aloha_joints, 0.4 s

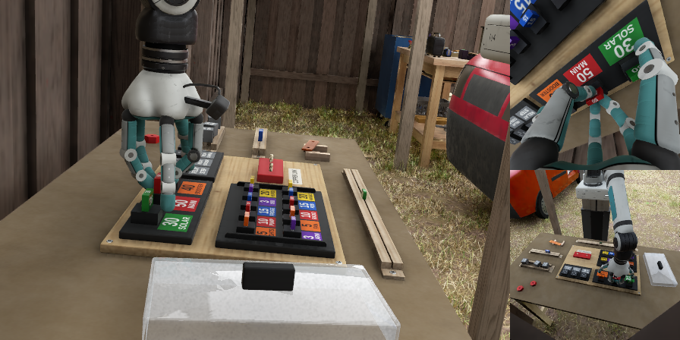R joints -21 66 62 -1 51 24, 702 238 914, 1 -2 -100, 100 -4 1, 9, tips 0 -12 146, 88 -28 145, 7 10 146, -8 11 146, -89 -29 145. Torso joints 813. Base. Camera 592 1028 1153, -3 -96 -26, -100 0 8
[-0.361, 1.156, 1.082, -0.023, 0.896, 0.413, 0.06, 0.000, -0.012, 0.146, 0.088, -0.028, 0.145, 0.007, 0.010, 0.146, -0.008, 0.011, 0.146, -0.089, -0.029, 0.145, 0.813, 0.000, 0.000, 0.000]

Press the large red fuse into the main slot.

[-0.359, 1.117, 1.105, -0.023, 0.910, 0.411, 0.22, 0.000, -0.028, 0.146, 0.104, -0.033, 0.136, 0.016, 0.022, 0.147, -0.016, 0.022, 0.146, -0.107, -0.035, 0.134, 0.814, 0.000, 0.000, 0.000]
